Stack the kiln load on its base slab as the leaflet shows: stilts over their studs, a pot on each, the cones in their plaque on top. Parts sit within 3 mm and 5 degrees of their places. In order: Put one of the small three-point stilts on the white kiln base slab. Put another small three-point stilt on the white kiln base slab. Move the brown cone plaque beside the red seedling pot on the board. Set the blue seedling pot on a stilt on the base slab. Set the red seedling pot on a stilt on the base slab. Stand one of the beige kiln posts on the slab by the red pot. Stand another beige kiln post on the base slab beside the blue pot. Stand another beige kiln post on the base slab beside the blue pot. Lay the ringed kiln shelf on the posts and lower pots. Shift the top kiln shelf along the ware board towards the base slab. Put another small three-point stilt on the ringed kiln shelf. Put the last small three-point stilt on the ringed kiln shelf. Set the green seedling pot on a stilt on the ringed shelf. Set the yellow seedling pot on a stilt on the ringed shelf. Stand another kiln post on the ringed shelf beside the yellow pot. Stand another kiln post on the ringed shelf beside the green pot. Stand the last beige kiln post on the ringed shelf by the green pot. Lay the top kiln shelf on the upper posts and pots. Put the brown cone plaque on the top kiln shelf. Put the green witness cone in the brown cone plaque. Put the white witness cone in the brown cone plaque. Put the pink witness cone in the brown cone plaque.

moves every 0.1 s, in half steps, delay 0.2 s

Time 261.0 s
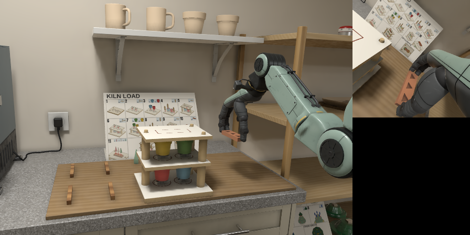C512 R546554490500600501456499590093t519500649i530613650m508613650r486551567e586541393

R422456474498438501500
R422470474498436501500
R422478474498436501500
R421482473499436503500
R421482473499436503500
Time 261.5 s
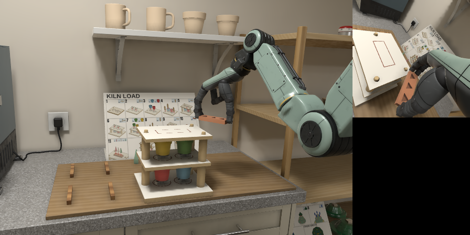C512 R526543483500600500414500551093t519500649i530613650m508613650r486551567e579534405

R421484473499436503500
R425486475499440503500
R430488477499444503500
R440502479499450503500
R450526481500458500500
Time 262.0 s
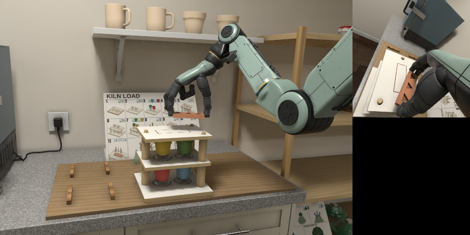C512 R505539476499600500400499495093t519500649i530613650m508613650r486551567e568524415

R464540487500470500500
R481540494499486503500
R495528498
R502512499501500502500
hold
